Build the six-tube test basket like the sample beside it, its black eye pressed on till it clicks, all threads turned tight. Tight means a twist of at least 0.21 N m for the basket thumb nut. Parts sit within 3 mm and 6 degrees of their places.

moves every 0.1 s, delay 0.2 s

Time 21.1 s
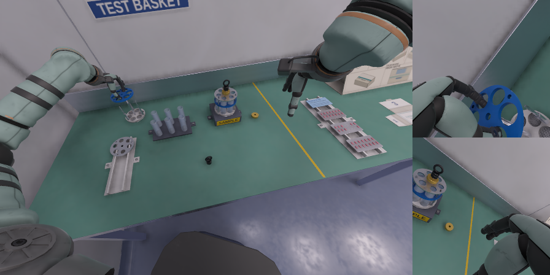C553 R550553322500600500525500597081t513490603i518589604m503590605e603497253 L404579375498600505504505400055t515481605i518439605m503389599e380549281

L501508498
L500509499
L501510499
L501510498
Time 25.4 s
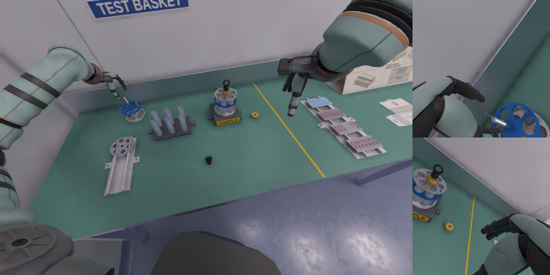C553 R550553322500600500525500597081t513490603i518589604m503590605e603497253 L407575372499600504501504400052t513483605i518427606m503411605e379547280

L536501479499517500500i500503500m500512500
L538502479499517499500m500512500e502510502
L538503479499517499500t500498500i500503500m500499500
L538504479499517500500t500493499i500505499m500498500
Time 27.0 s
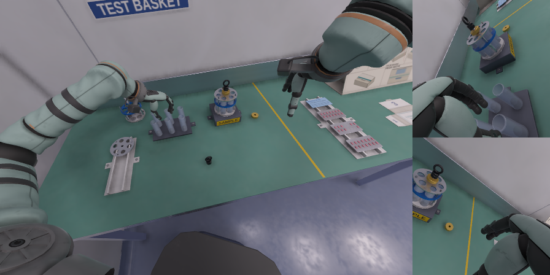C553 R550553322500600500525500597081t513490603i518589604m503590605e603497253 L456582346500600500429500429035t513484605i518437605m503437606e383556285

hold
L499498499
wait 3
L502503498
L503508497e503511501
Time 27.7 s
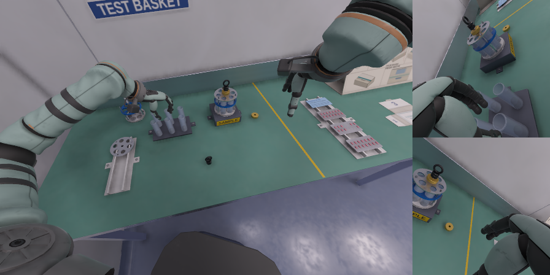C553 R550553322500600500525500597081t513490603i518589604m503590605e603497253 L456582346500600500429500429035t513484605i518437605m503437606e383556285

L502510497
L501510498
L501508498
L501507498
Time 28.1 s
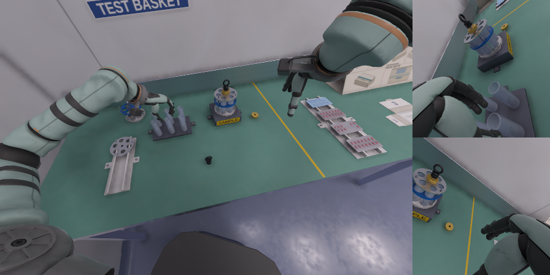C553 R550553322500600500525500597081t513490603i518589604m503590605e603497253 L456585345500600500429500429035t513484605i518437605m503437606e383558285

hold
L501500499
hold
hold
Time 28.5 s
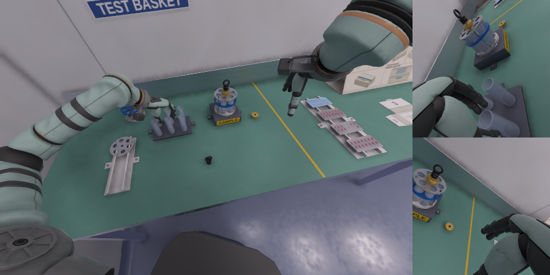C553 R550553322500600500525500597081t513490603i518589604m503590605e603497253 L456589345500600500429500429035t513484605i518437605m503437606e383560284

Lt500497500i500503500m500503500
Lt500495500i500506500m500506500
Lt500495500
Lt500495500i500506500m500506500
Lt500495500i500506500m500506500
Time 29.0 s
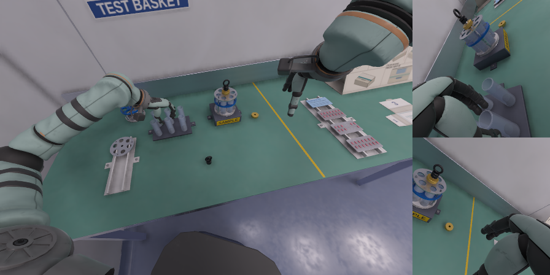C553 R550553322500600500525500597081t513490603i518589604m503590605e603497253 L456589345500600500429500429030t513482605i518440606m503439606e384560284

Lt500495500i500506500m500506500
Lt500500499i500501500m500504500
Lt500495499i500503499m500501499
Lt501490497i500505498m500502498
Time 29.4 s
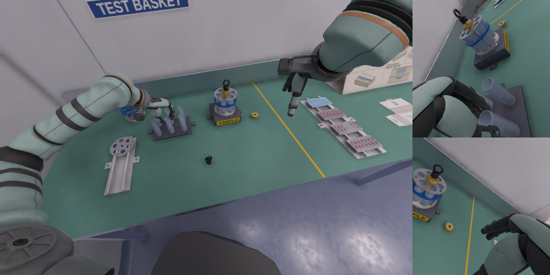C553 R550553322500600500525500597081t513490603i518589604m503590605e603497253 L456589345500600500429500429020t513479605i518446606m503446606e384560284

Lt501487497i500507498
Lm500503499
Li499507498m500504499
hold
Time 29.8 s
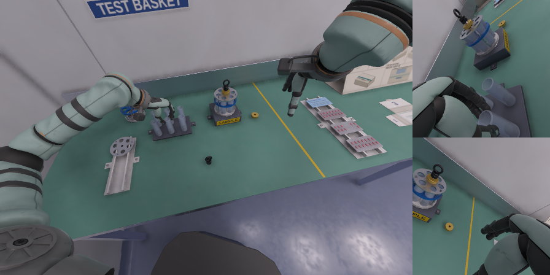C553 R550553322500600500525500597081t513490603i518589604m503590605e603497253 L456589345500600500429500429019t513477604i518447605m503446605e384560284

hold
L500497499
L500490499
L500482498
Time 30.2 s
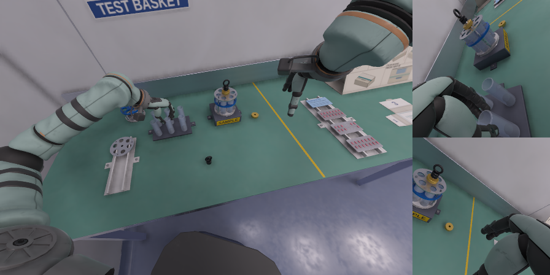C553 R550553322500600500525500597081t513490603i518589604m503590605e603497253 L456589345500600500429500429018t513477604i518446605m503446605e384560284

L499476499
L496470501
L486464505500497500500
L475461510500494500500
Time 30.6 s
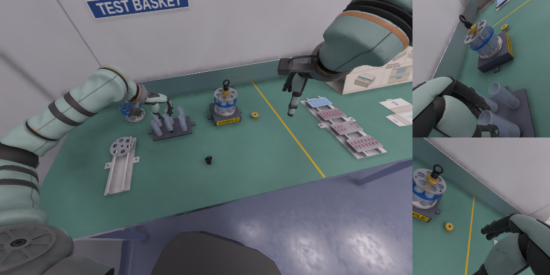C553 R550553322500600500525500597081t513490603i518589604m503590605e603496253 L456583345500600500429500429018t513477604i518446605m503446605e383556285

L465466515500493500500
L458475517500492501500e494488493
L454483519500490501500
L453488521500490500500
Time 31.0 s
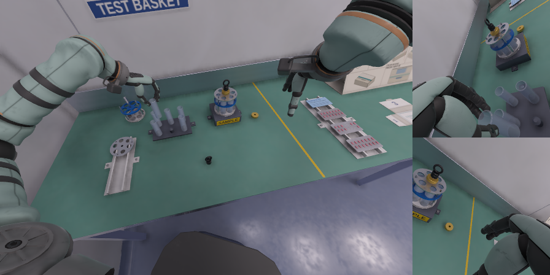C553 R550553322500600500525500597081t513490603i518589604m503590605e602497253 L446568350500600500435500424018t513477604i518446605m503446605e381546283

L452491521501490500500
L452492520501490501500
L452492520500490501500
L452493520500490501500
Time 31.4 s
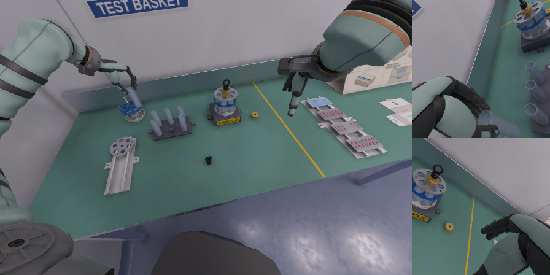C553 R550553322500600500525500597081t513490603i518589604m503590605e603496253 L425562360501600500446500416018t513477604i518446605m503446605e378542280

L457501518501490501500
L465508515501492501500
L478513509500495501500
L492514502
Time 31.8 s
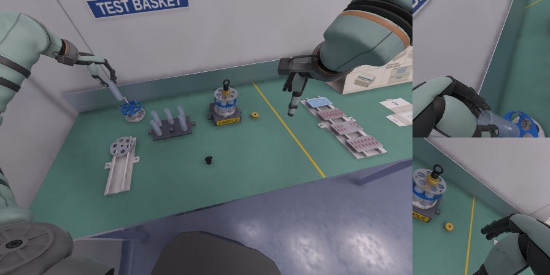C553 R550553322500600500525500597081t513490603i518589604m503590605e603497253 L405560369501600500459500409018t513477604i518446605m503446605e379542281

L499509499
hold
hold
hold
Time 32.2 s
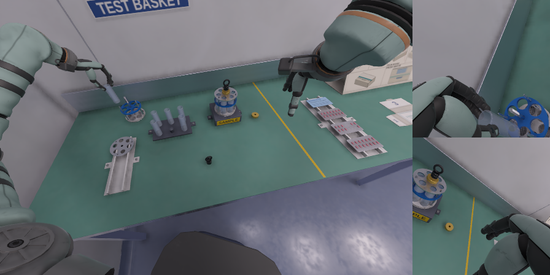C553 R550553321500600500525500597081t513490603i518589604m503590605e603496252 L399566371501600500463500407018t513477604i518446605m503446605e379544281

hold
L502502499501499500500
L503506499502499500500
L502509499
L501511499501500499500
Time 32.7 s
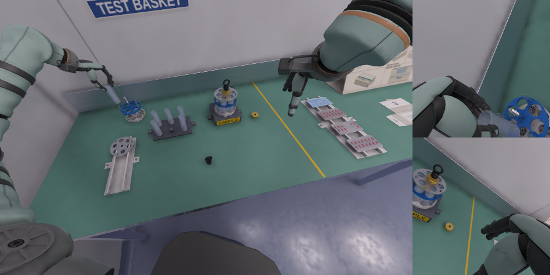C553 R550553321500600500525500597081t513490603i518589604m503590605e603496252 L399567372500600500464501407018t513477604i518446605m503446605e379544281

L501514499
L501515499
L501516498
L500517498
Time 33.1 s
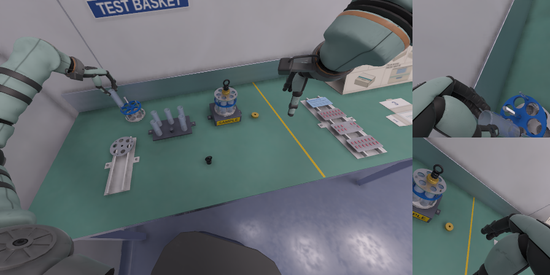C553 R550553322500600500525500597081t513490603i518589604m503590605e603496253 L399573372501600502464502407018t513477604i518446605m503446605e378547280

L500518498
L500519498
L501517498e503514501
L501515498
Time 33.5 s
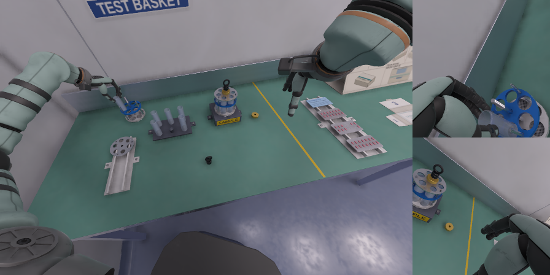C553 R550553321500600500525500597081t513490603i518589604m503590605e603496253 L399581372501600502464502407018t513477604i518446605m503446605e378551279

L500511498
L501508499
L501503499
hold
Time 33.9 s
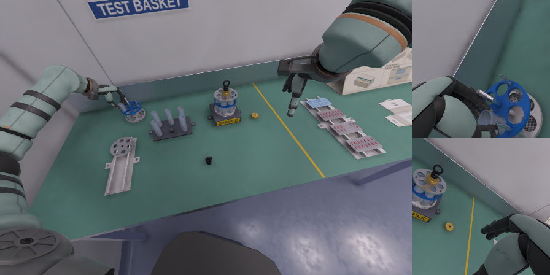C553 R550553322500600500525500597081t513490603i518589604m503590605e603497253 L399589372501600502464502407018t513477604i518446605m503446605e378556278

hold
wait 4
L501497498
hold
hold
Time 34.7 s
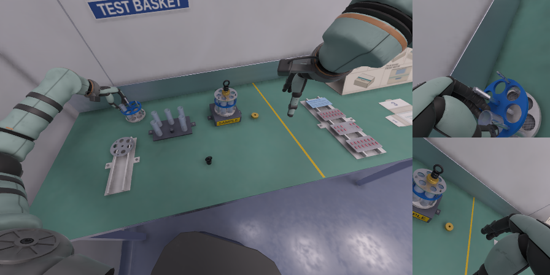C553 R550553322500600500525500597081t513490603i518589604m503590605e603497253 L399590372501600502464502407018t513477604i518446605m503446605e378557278

hold
Lt500495499i500504499m500502499
Lt500501500i500501500m500501500
Li500499500m500499500
Lt500501500i500498500m500498500
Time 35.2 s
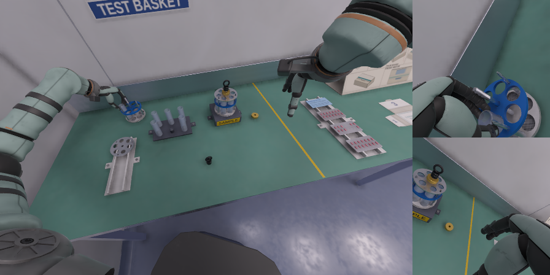C553 R550553322500600500525500597081t513490603i518589604m503590605e603497253 L399590372501600502464502407019t513478604i518446606m503446605e378557278

Lt500501500i500497500m500497500
Lt500502500i500497500m500497500
Lt500503500i500496500m500496500
Lt500502500
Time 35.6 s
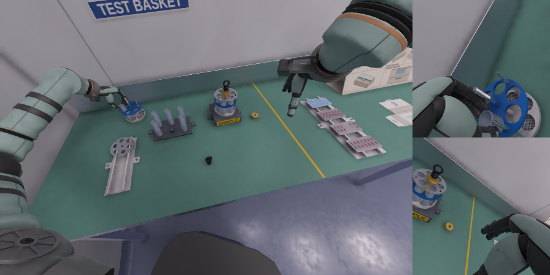C553 R550553322500600500525500597081t513490603i518589604m503590605e603497253 L399590372501600502464502407023t512479605i518444606m503443606e378557278

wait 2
Lm501500500
hold
L501495499
L501489499
L501481498
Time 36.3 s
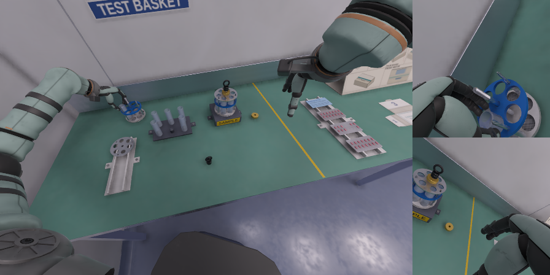C553 R550553322500600500525500597081t513490603i518589604m503590605e603497253 L399590372501600502464502407029t512482604i518440606m503440606e378557278

L501473498
L506470494500502501500
L517471488501505504500
L529479480502508506500
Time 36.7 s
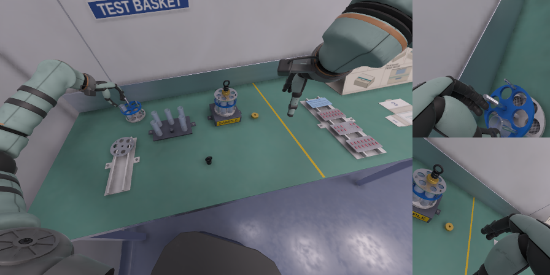C553 R550553322500600500525500597081t513490603i518589604m503590605e603497253 L400583372501600502464502407029t512482604i518440606m504440606e378553279

L538491473503511508500
L542500470504513508500
L543505470505514508500
L544507469505514508500e498504496
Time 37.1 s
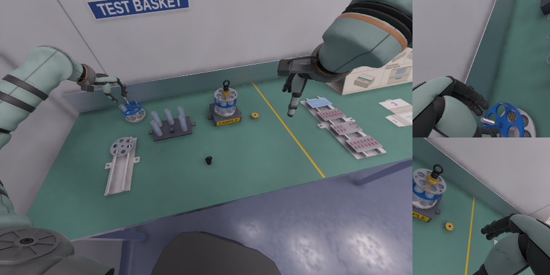C553 R550553322500600500525500597081t513490603i518589604m503590605e603497253 L411575364492600505453501412029t512482604i518440606m504440606e376547275

L544507469505514508500
L542507471505513507500
L539507472505512506500
L531507477504510504500
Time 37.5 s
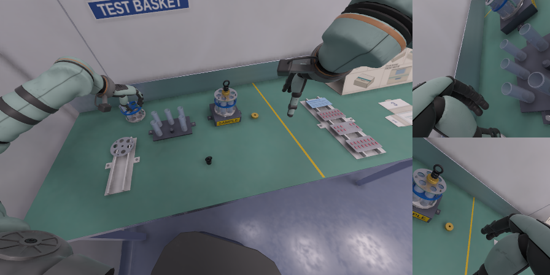C553 R550553322500600500525500597081t513490603i518589604m503590605e603497253 L429578352481597516436500423029t512482604i518440606m504440606e374546273

L520507485503507503500
L511505492
hold
hold
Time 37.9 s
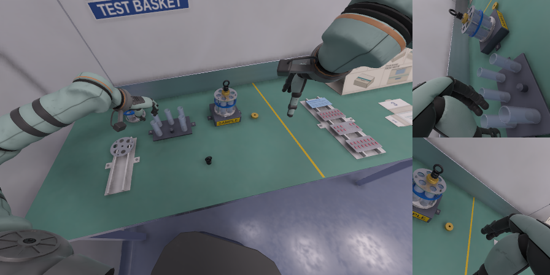C553 R550553322500600500525500597081t513490603i518589604m503590605e602497253 L442582343477594525426500433029t512482604i518440606m504440606e375549274

hold
hold
L500504498t500502500i500498500m500498500
L501509498t500503500i500497500m500497500
L501511499
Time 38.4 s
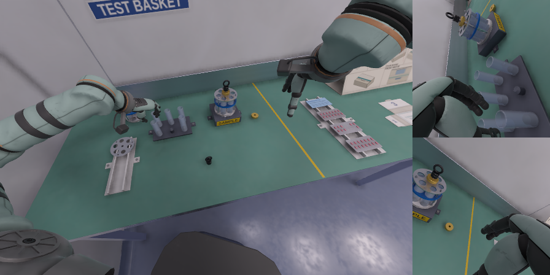C553 R550553322500600500525500597081t513490603i518589604m503590605e603497253 L443582342477594526425500434029t512482604i518440606m504440606e375549275

L501510499
L500508499e501512500
L500507499
hold
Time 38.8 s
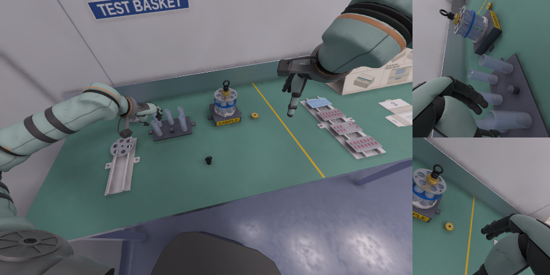C553 R550553322500600500525500597081t513490603i518589604m503590605e603497253 L443588342477594525425500434034t512484604i518437606m504437606e375552274

hold
hold
Lt500494500i500506500m500506500
hold
Lt500494500i500507500m500506500
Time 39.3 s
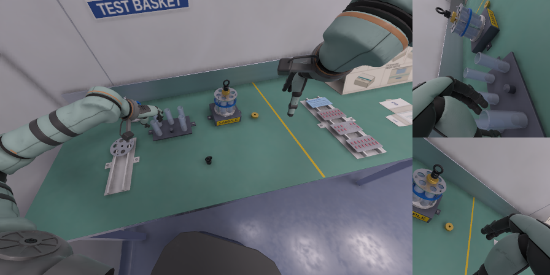C553 R550553322500600500525500597081t513490603i518589604m503590605e603497253 L443589342477594526425500434035t512484604i518437606m504437606e375555274

Lt500495500i500507500m500506500
Lt500496500i500507500m500506500
Lt500501500i500501500m500506500
Lt501496499i500504499m500501499
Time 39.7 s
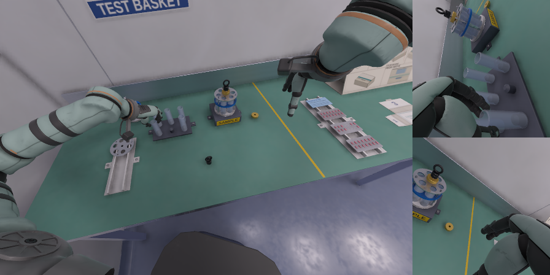C553 R550553322500600500525500597081t513490603i518589604m503590605e603497253 L443589342477594526425500434022t512479605i518444606m504444606e375555274

Lt501490498i499506498m500501499
Lt501486496i499508497m500502498
hold
Lt501487496i500509497m500505498
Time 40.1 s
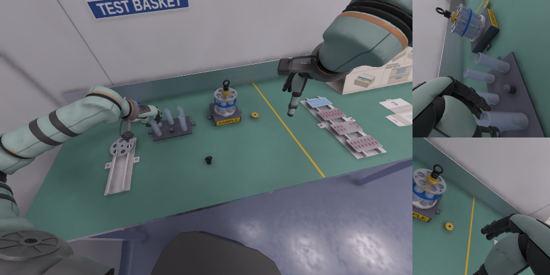C553 R550553322500600500525500597081t513490603i518589604m503590605e603497253 L443589342477594526425500434020t512479605i518447606m504446606e375555274

Lt501488497
hold
hold
L501495498
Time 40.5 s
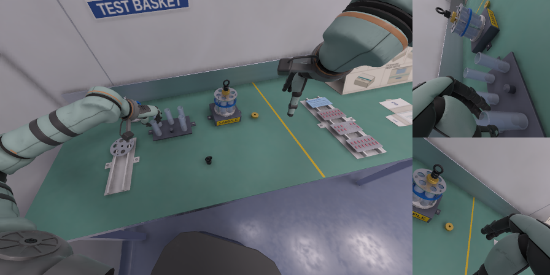C553 R550553322500600500525500597081t513490603i518589604m503590605e603497253 L443589342477594526425500434019t512478604i518447606m503446605e375555274

L501488498
L500480499
L500474499
L496468503
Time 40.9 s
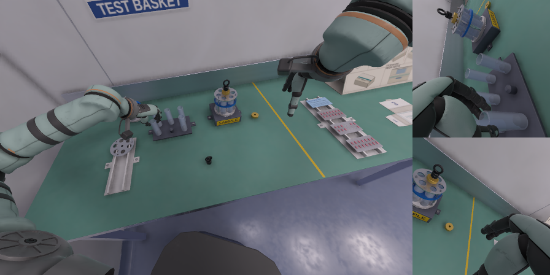C553 R550553322500600500525500597081t513490603i518589604m503590605e603497253 L443587342477594526425500434019t512478604i518447605m503446605e375553274

L491461510
L484462518500499500500
L476470527500498500500e504496507
L471480533500498500500e507505512
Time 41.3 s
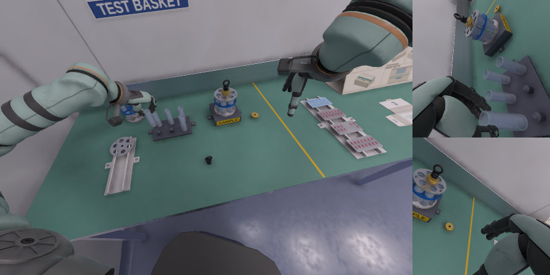C553 R550553322500600500525500597081t513490603i518589604m503590605e603497253 L441574345477594526425500434019t512478604i518447605m503446605e375544275

L469488536501498500500e508509513
L468494537501497500500e509512514
L467495537501497501500
L469497535501497501500
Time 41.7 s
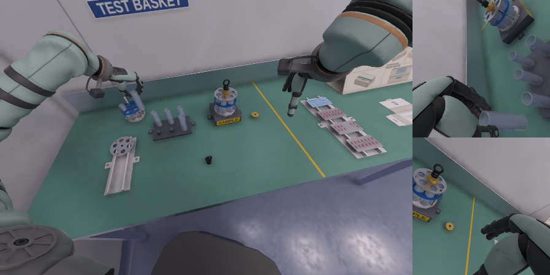C553 R550553322500600500525500597081t513490603i518589604m503590605e603497253 L429565359477594524427500432019t512478604i518447605m503446605e377544279

L473498532
L480501524501498501500
L489506513
L495506504
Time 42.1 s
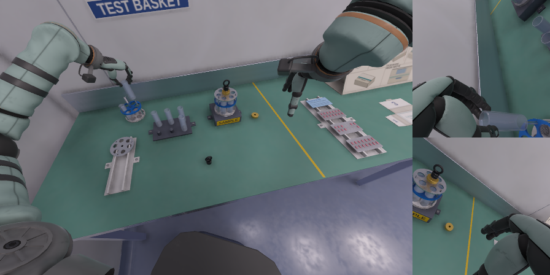C553 R550553322500600500525500597081t513490603i518589604m503590605e603497253 L415564375477594524429500429019t512478604i518447605m503446605e383547286

L499502500
hold
hold
hold
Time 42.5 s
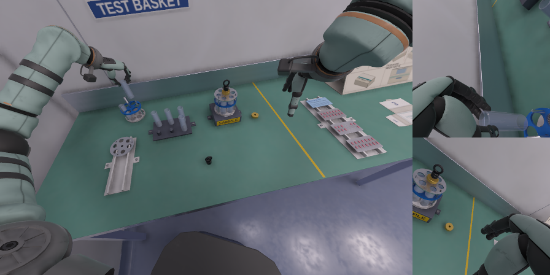C553 R550553322500600500525500597081t513490603i518589604m503590605e603497252 L412566378476594524430500428019t512478604i518447605m503446605e384549287

L501502499499500499500
L501506500498500498500
L501509500499500498500t503488497
L502511499
